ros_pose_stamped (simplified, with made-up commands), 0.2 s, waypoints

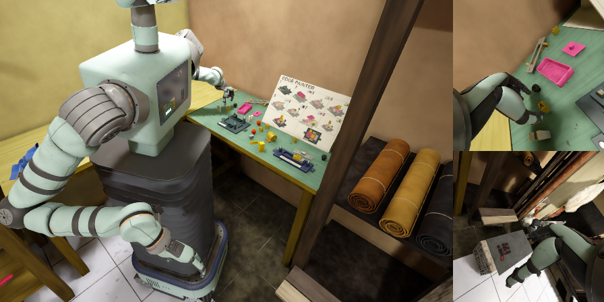R 240 -321 66, 0 0 -100, 100 0 0, 81, tips 13 -10 103, 18 89 104, 3 90 105. L 75 603 61, 0 0 -100, -38 -92 0, 28, tips 12 -11 104, 13 -68 105, 5 -36 62. Base. Camera 439 -581 725, -23 73 -64, 95 30 0
right_pose: {position: {x: 0.2403, y: -0.3205, z: 0.0659}, orientation: {x: -0.707, y: -0.707, z: 0.001, w: 0.001}}
right_gripper: {position: 0.0806}
right_thumb: {thumb_x: 0.0126, thumb_y: -0.0103, thumb_z: 0.1033}
right_index: {index_x: 0.0178, index_y: 0.0890, index_z: 0.1043}
right_middle: {middle_x: 0.0034, middle_y: 0.0896, middle_z: 0.1053}
left_pose: {position: {x: 0.0754, y: 0.6028, z: 0.0609}, orientation: {x: 0.981, y: -0.194, z: -0.002, w: 0.000}}
left_gripper: {position: 0.0283}
left_thumb: {thumb_x: 0.0121, thumb_y: -0.0110, thumb_z: 0.1041}
left_index: {index_x: 0.0125, index_y: -0.0676, index_z: 0.1054}
left_middle: {middle_x: 0.0051, middle_y: -0.0363, middle_z: 0.0621}
base: {forward: 0.0000, left: 0.0000, turn_left: 0.000}

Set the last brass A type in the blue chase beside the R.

right_pose: {position: {x: 0.2401, y: -0.3207, z: 0.0660}, orientation: {x: -0.707, y: -0.707, z: 0.001, w: 0.001}}
left_pose: {position: {x: 0.0748, y: 0.6020, z: 0.0547}, orientation: {x: 0.981, y: -0.194, z: -0.002, w: 0.000}}
left_gripper: {position: 0.0238}
left_thumb: {thumb_x: 0.0121, thumb_y: -0.0160, thumb_z: 0.1041}
left_index: {index_x: 0.0125, index_y: -0.0626, index_z: 0.1054}
left_middle: {middle_x: 0.0050, middle_y: -0.0363, middle_z: 0.0622}
